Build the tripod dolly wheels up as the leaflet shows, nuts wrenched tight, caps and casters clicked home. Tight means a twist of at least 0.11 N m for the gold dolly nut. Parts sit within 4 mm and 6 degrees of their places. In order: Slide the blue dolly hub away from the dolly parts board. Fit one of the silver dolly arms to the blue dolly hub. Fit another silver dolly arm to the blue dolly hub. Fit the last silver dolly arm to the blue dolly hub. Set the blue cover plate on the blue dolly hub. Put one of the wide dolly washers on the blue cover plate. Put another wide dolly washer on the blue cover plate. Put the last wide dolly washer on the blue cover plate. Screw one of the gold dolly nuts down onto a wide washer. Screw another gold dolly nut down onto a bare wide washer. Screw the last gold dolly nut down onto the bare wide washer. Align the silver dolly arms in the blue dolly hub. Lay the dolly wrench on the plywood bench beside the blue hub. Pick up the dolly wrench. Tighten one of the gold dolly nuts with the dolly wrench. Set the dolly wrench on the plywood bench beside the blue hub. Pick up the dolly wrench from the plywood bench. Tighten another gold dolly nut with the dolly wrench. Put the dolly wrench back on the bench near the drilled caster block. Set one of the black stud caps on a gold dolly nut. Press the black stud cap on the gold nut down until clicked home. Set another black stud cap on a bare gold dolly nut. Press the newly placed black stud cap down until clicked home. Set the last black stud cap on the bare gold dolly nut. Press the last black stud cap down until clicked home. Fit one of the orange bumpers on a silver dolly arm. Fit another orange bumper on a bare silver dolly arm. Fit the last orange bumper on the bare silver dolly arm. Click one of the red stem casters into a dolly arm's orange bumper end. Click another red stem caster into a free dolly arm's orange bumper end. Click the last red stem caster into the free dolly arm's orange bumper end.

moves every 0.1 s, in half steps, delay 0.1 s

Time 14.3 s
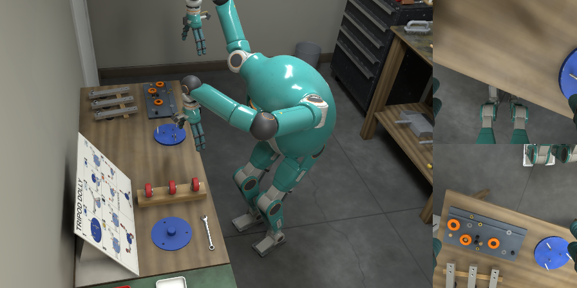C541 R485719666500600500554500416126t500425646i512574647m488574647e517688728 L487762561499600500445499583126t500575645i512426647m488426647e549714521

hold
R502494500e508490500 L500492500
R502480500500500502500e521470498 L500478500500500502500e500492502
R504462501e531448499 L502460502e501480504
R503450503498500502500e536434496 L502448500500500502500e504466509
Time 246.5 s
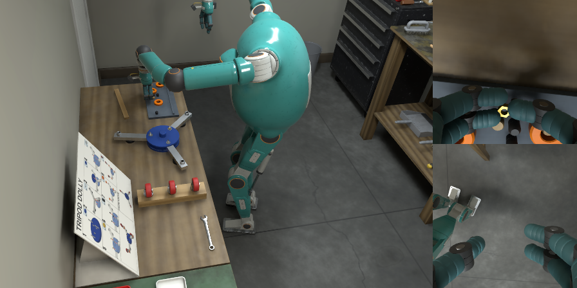C541 R501743756500600500466500594039t500471645i512528646m488528646e555694806 L432788663499600500472500596003t500511629i512494630m488489631e472724601

L500494500
hold
hold
L500482500
L501464494
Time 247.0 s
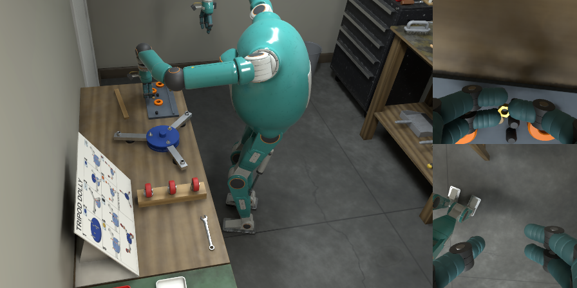C541 R501743756500600500466500594039t500471645i512528646m488528646e555694806 L432787663500600500472500596003t500512630i512494630m488489631e472722601

L504446476500494500500
L508440453500488500500
L513456427500482500500
L516482404499476497500
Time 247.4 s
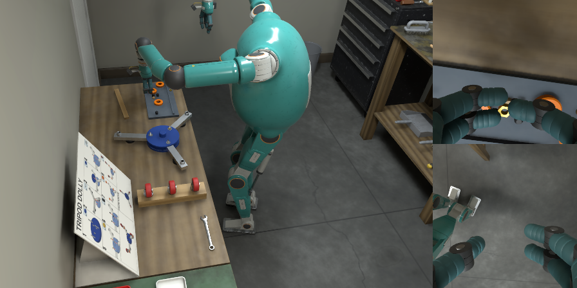C541 R501743756500600500466500594039t500471645i512528646m488528646e555694806 L433776658499600500468500595003t500512630i512494630m488489631e472717595

L518498394499474497500
L518500396500474500500
L518500396498474499500
L518500394499472497500
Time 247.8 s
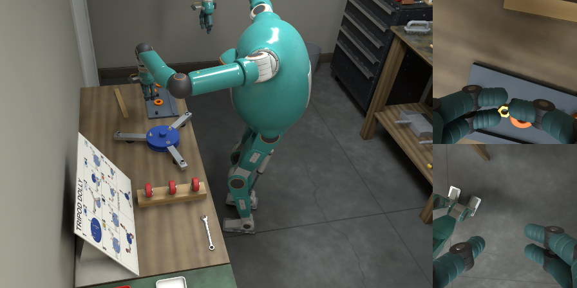C541 R500743756500600500466500594039t500471645i512528646m488528646e555694806 L436774636499600500451500587003t500512630i512494630m488489631e478715576

L518500394499474497500
L518502396498474499500
L518502396500474500500
L520502397500474500500
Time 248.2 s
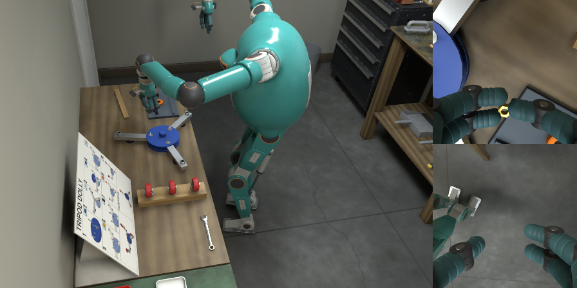C541 R501743756500600500466500594039t500471645i512528646m488528646e555694806 L441774614500600499435501576003t500512630i512494630m488489631e489712559

L519508403498476499500
L516518415498478499500
L508526447498486499500
L503528473500492500500
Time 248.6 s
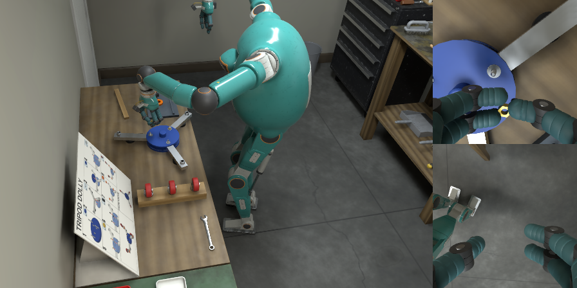C541 R501743756500600500466500594039t500471645i512528646m488528646e555694806 L445776593500600499422501563003t500512630i512494630m488489631e501709547

L500520491
hold
hold
hold
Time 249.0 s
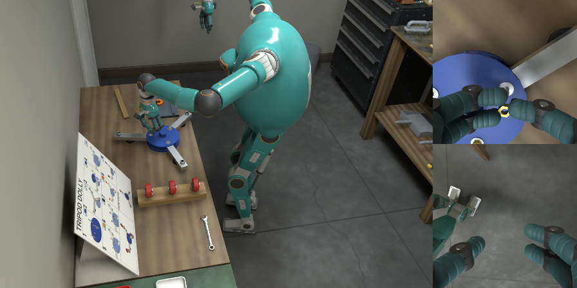C541 R501743756500600500466500594039t500471645i512528646m488528646e555694806 L445779589501600499420501560003t500512630i512494630m488489631e503710545

L497504497
L494508495
L492512492
L494510493
L495506496
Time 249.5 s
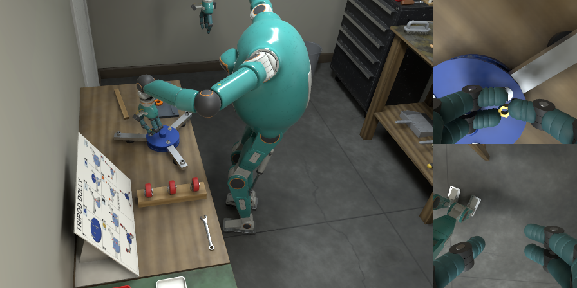C541 R501743756500600500466500594039t500471645i512528646m488528646e555694806 L444781588501600499420501560003t500512630i512494630m488489631e502711546

hold
L500500500
hold
hold
L500504500
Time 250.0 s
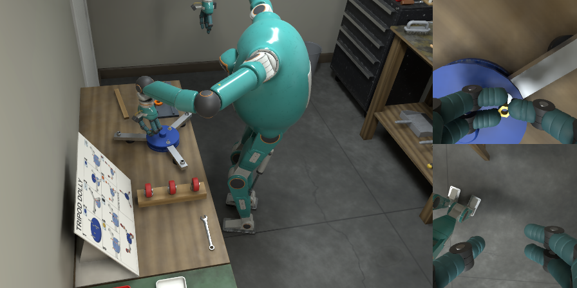C541 R501743756500600500466500594039t500471645i512528646m488528646e555694806 L444782588501600499420501560003t500512630i512494630m488489631e502711546

L500508500
L500512500
L500512500
L500512500
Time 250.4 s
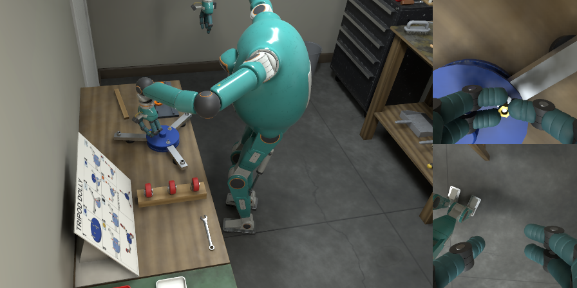C541 R501743756500600500466500594039t500471645i512528646m488528646e555694806 L444784588501600499420501560003t500512630i512494630m488489631e502712546

L500510500
L500508500
L500500500
hold
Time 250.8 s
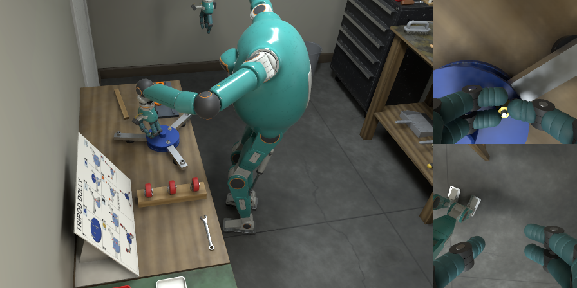C541 R501743756500600500466500594039t500471645i512528646m488528646e555694806 L444785588501600499420501560002t500511629i512494630m488490631e502713546

hold
hold
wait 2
L500498500500506500500t500497498i500502499m500505497
L498498499502518501500t500494497i500504498m500507496
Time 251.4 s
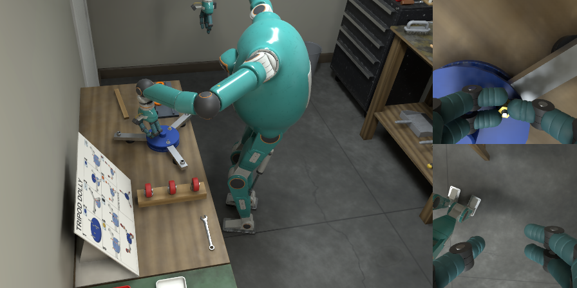C541 R501743756500600500466500594039t500471645i512528646m488528646e555694806 L444785588501600499420501560002t500511629i512494630m488490631e502713546

L497498501504554502500t500493496i500504498m500508496
L497498503502590501500
L497498503500608500500t500493496i500502499
L498498505500610500500m500509495
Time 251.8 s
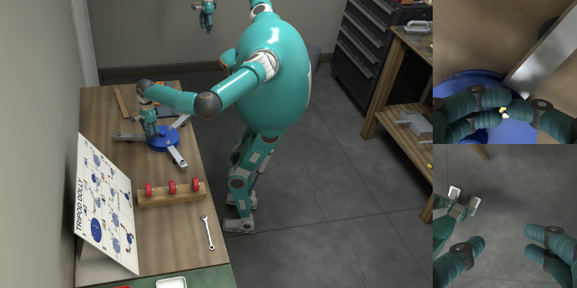C541 R501743756500600500466500594039t500471645i512528646m488528646e555694806 L443785588500600500448500585000t500510629i512498628m488491631e502713546

L498498504502612501500
L500498504502612501500
L500498504502612501500
L502500505502612501500
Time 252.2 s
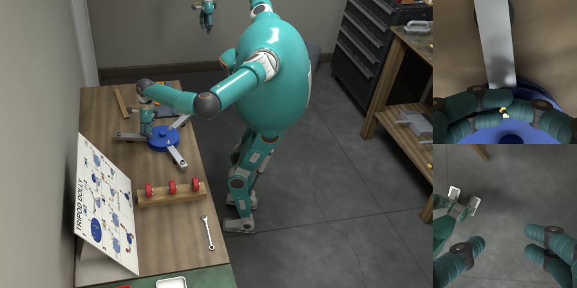C541 R501743756500600500466500594039t500471645i512528646m488528646e555694806 L443785589500600500528500596000t500510630i512498628m488491631e502714546

L503498503502612501500e500492500
L503498503500606500500
L502500501500566500500
hold
